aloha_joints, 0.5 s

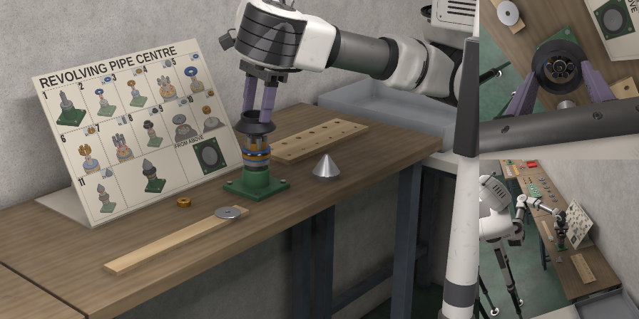R joints -73 106 83 127 82 93 53, 624 83 1027, 6 18 -98, 95 -31 0, 59. Torso joints 677. Base. Camera -402 1193 1524, 65 -67 -37, -72 -69 -2
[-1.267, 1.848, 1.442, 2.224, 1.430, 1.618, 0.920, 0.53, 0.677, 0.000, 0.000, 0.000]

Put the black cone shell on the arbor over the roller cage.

[-1.259, 1.815, 1.515, 2.246, 1.500, 1.580, 0.897, 0.44, 0.677, 0.000, 0.000, 0.000]
